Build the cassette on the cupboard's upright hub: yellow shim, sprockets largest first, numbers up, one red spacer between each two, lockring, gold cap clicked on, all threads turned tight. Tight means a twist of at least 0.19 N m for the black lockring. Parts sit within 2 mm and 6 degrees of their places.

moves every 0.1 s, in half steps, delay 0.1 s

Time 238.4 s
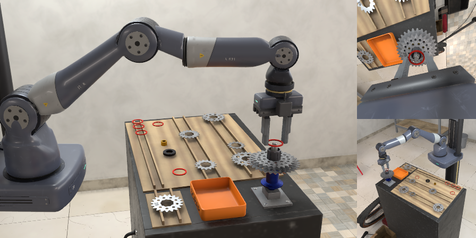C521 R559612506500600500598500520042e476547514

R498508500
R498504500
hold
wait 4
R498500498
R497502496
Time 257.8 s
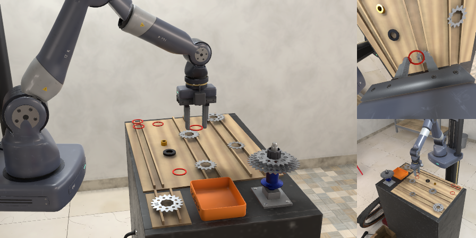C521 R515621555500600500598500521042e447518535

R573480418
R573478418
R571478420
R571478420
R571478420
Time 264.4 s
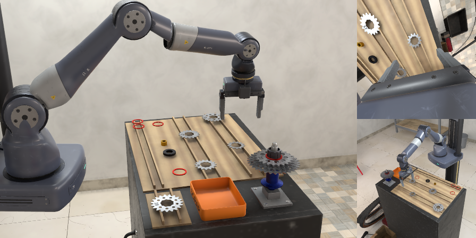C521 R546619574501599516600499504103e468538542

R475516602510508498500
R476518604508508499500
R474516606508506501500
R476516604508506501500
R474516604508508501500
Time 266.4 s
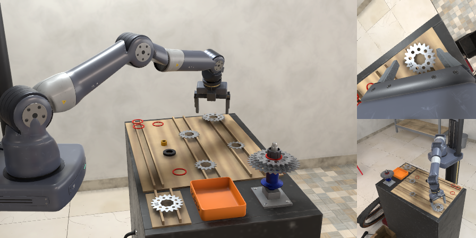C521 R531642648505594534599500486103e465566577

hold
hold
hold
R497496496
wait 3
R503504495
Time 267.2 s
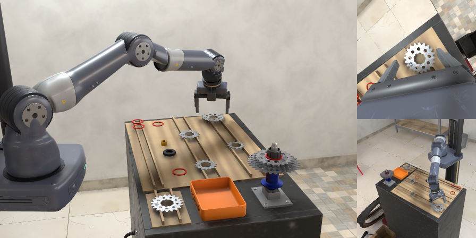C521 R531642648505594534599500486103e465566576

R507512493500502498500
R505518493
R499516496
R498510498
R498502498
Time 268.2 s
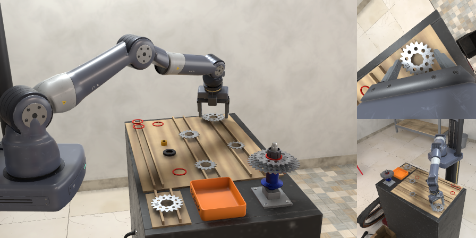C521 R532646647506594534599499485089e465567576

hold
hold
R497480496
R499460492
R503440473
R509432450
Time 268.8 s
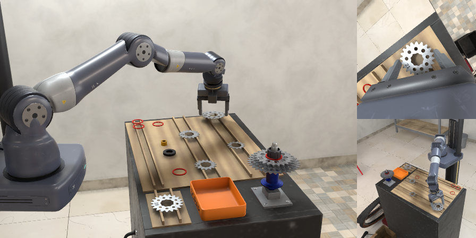C521 R532641646506594534599499485089e465562574

R514446420
R519464401
R521472391498502502500
R521474391
R521478391
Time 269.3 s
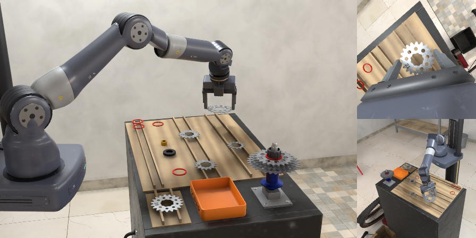C521 R537630622505594534599500484089e465546560

R521476391
R520476393
R520476393
R522476393
R521476391500502500500
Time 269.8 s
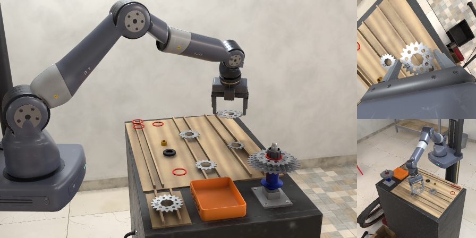C521 R543624593505594534599500484089e466538545

R521474391
R520476393
R520476393
R521476389
R521476389
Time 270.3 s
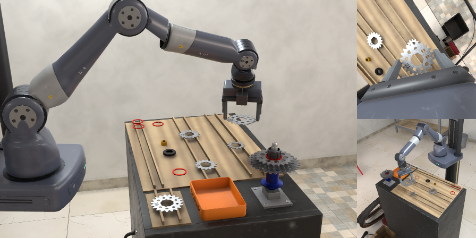C521 R548618567506594534599500483089e467535533

R521476391
R519476391
R520476393500502500500
R522474393
R522474393
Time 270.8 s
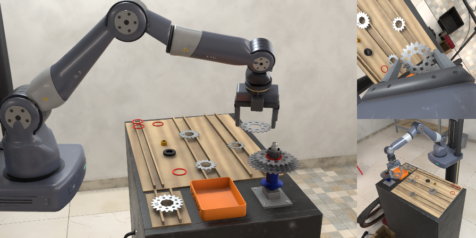C521 R554612534506594534598500483089e469537517

R522474393
R519478399
R514492420
R508506444
R503518473
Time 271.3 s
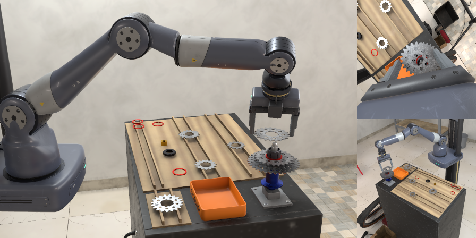C521 R559607509506594534598500483089e474545505

R501524492
R498522498
R498514500
R498508500
hold
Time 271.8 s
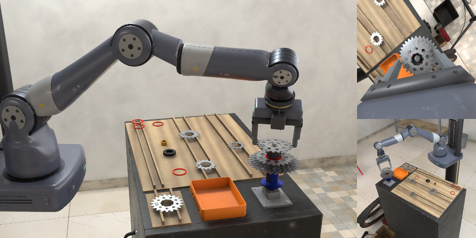C521 R560613507506594533598500483089e474547505

hold
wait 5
R498500500
hold
hold
R498498500
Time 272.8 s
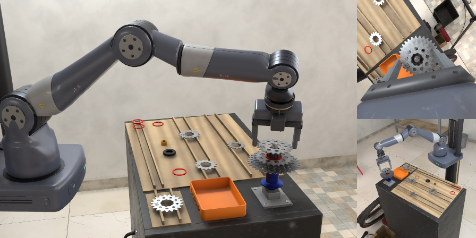C521 R560613507506594533598500483089e475547505

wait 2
R498500500
R498502500
R498504500
R498506500
R498508498
R498508498
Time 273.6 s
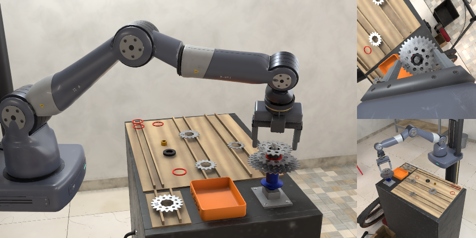C521 R560615507506594534598500483089e475547505

R498508500
R498508500
R496508501
R496508501
R498508500
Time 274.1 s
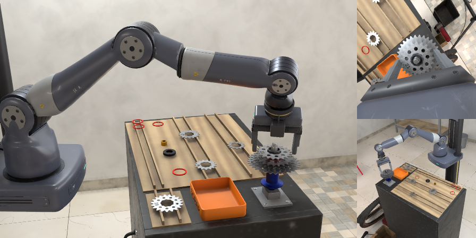C521 R560617507506594533598500483089e475548505

R498508500
R498506500
hold
hold
hold
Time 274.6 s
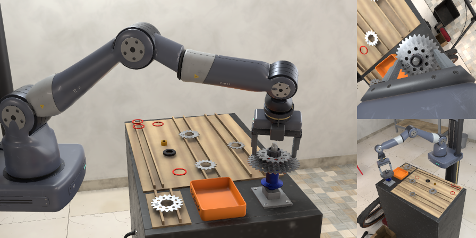C521 R560619507506594533598500483089e475548505

R496498501500500500514
hold
R498498500
hold
hold
hold
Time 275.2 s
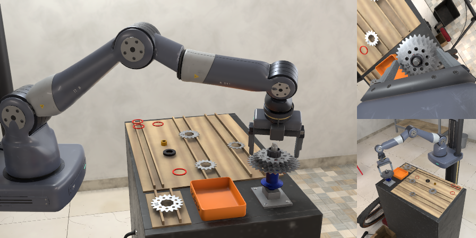C521 R560619507506594533598500483103e475548505

R498482500
R496464501500500500460
R491446506500500500460
R483440517498500500460
R464460539496496501462
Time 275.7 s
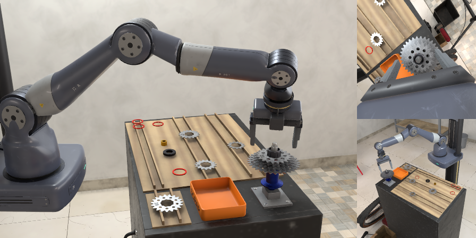C521 R558609508506594533598500482085e473543506

R446490562494494501500
R434510573494494499500
R428514578494492499500
R427516580494492499500
R429516580494492501500
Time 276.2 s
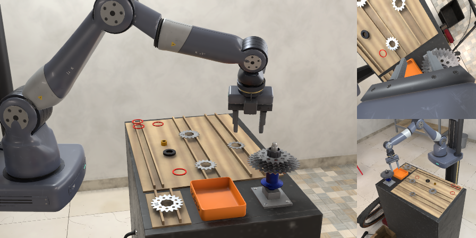C521 R542611528504596528599499489056e460527517

R427516580494492501500
R429516580494492499500
R427516580492492499500
R427514580492492501500
R427514580494492501500
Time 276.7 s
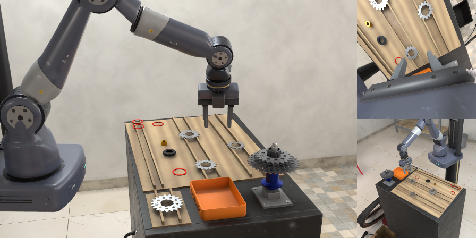C521 R524616548503598522600498496056e451519526

R428516578494492499500
R427516580494492499500
R429516580494492501500
R430516577494492501500
R429516580494492499500
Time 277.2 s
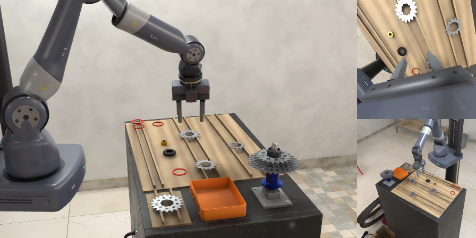C521 R504621573501599515600499504056e440514538

R427516580494492499500
R427516578494494501500
R430516577494494501500
R429518580494492501500
R430516577494492499500
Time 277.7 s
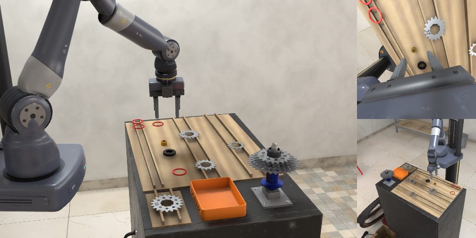C521 R485626595500600509599499511056e434515550

R429516580494492499500
R430516577494492501500
R428518578494492501500
R430522575494492501500
R435530570496494501500
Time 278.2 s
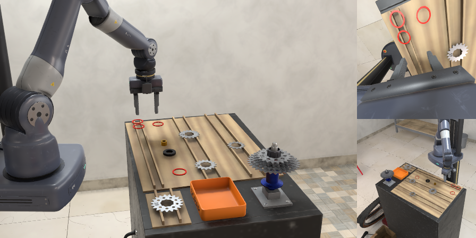C521 R466631617500600502598500518056e429519564

R456540548498496500500
R474548527498496500500
R490538510
R496524503
R500512498
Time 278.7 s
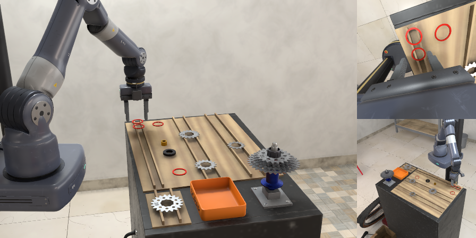C521 R460641625500600500598500521056e428525573

R499506496
R500502498
hold
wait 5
R499498496
hold
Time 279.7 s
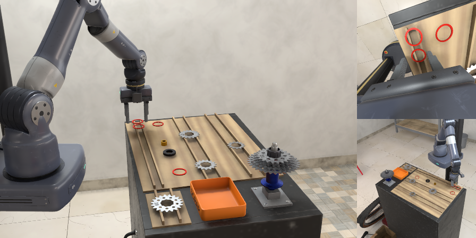C521 R460643625499600500598501521056e429525573

hold
R500500498
hold
R502500498
R506506497500500498500
R507516495
R505520495
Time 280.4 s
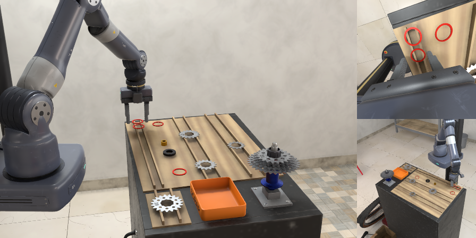C521 R461644625500600500598500521056e430526574

R503520495
R502512498
hold
hold
R500498498500500500476
hold
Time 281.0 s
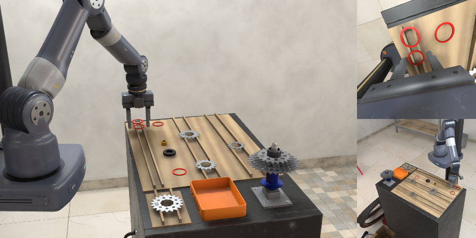C521 R461647624500600500598500521056e431528575

hold
hold
hold
hold
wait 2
R500482498
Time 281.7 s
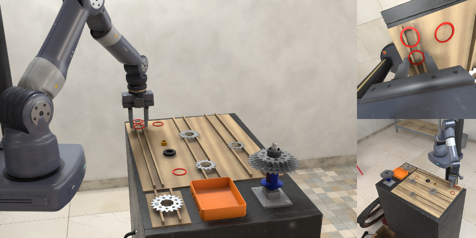C521 R461647624500600500598500521042e431528575

R501462496
R515444481
R531438460
R552448438
R564466424
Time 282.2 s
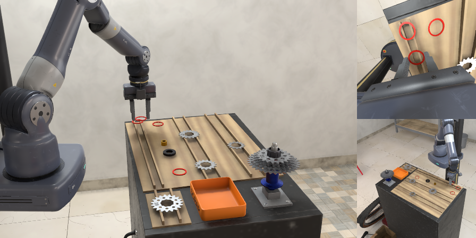C521 R466635619500600500598500521042e430521566

R570478414500500500500
R570480414
R569480417
R569480417
R570480414
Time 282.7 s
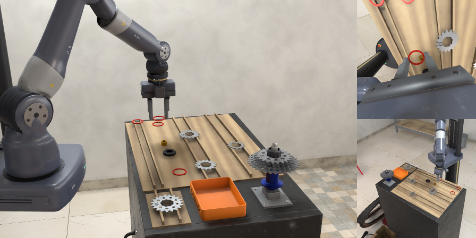C521 R485629596500600500598500521042e436517553

R570480414
R570480414
R569480417
R568480415500500500500
R569480417
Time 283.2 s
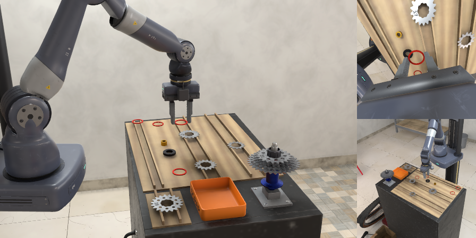C521 R504624573500600500598500521042e443517542

R570480414
R570480414
R570480414
R570480414
R570482414
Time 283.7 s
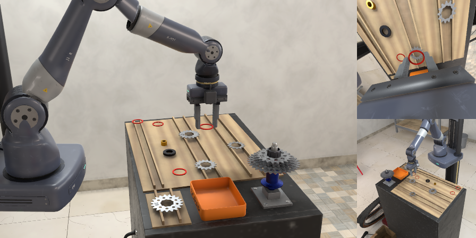C521 R521620552500600500598500521042e450520534

R568480415
R569480417
R569478417
R569476417502500500500
R569474417
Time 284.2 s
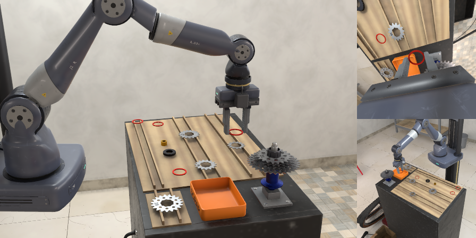C521 R540614530500600500598500521042e461527525

R567474417
R563474422
R552486436
R535502455
R518516476
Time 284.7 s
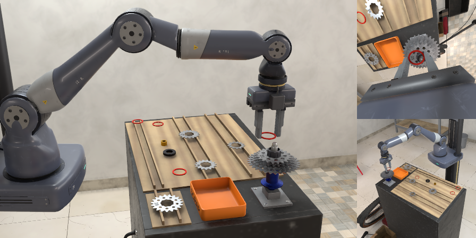C521 R558609507499600501598500521042e475545514

R505522491
R500520498
R498514500
R498506500
R498502500
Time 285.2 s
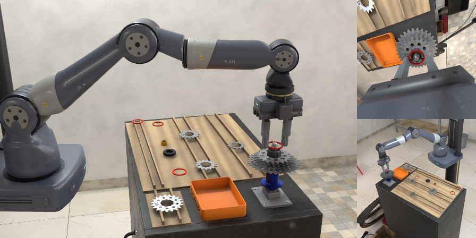C521 R559614505500600501598500521042e476547513

hold
hold
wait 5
R496498501
hold
hold
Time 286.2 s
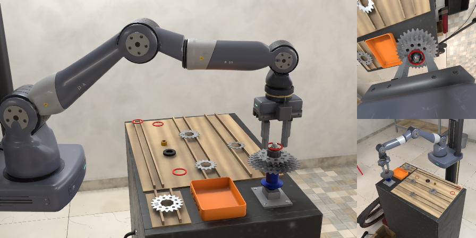C521 R559614506500600501598500521042e476547513

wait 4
R498500498
R498502498
R497504496
R498504498
R498504498
R498506500
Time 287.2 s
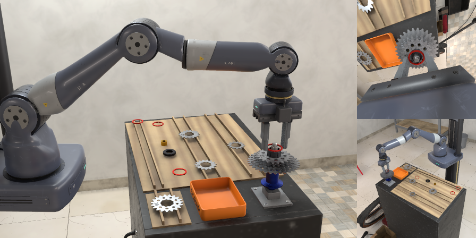C521 R559615505500600501598500521042e476547513

R498508500
R498510500
R498510498
R498510498
R498508498
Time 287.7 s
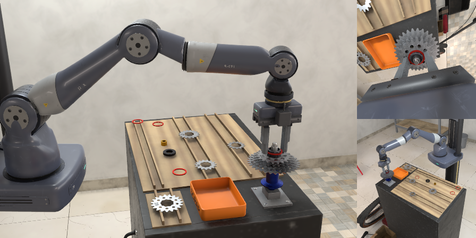C521 R559618505500600501598500521042e476548513

R498508500
R498506500
hold
R496500499
hold
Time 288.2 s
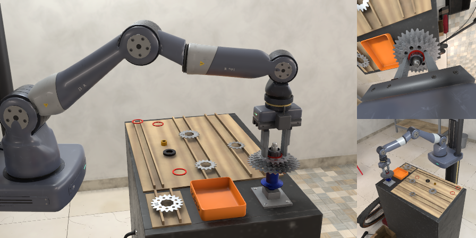C521 R560620505500600501598500521042e477548513

hold
R498498500500500500514
hold
hold
R498498498
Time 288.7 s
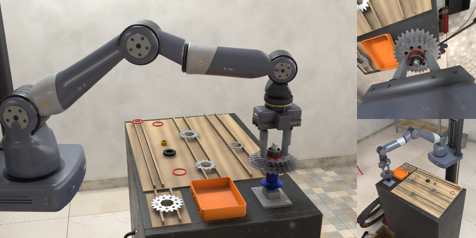C521 R559620505500600501598500521056e477548513

hold
hold
hold
R498482500
R496462499
R485448497
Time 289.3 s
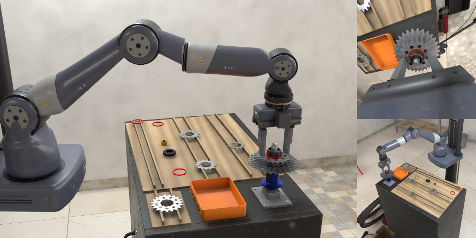C521 R559616505500600501598500521056e476547513

R470444493
R439466488500502500500
R410492484
R393506480
R391512481500502500539
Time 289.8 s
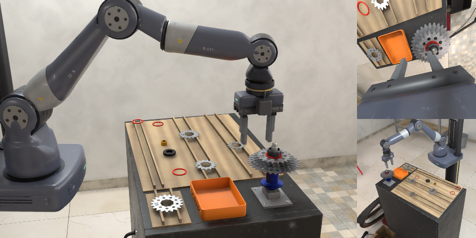C521 R544609503501600501598499520056e465532513

R391522481
R393530482
R397540480
R399546481498502502500
R402550483
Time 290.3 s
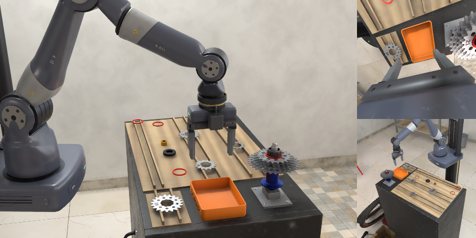C521 R513619497501600500598499519095e444515511

R402552483
R405556482
R416560484500502500500
R439560490
R467556496
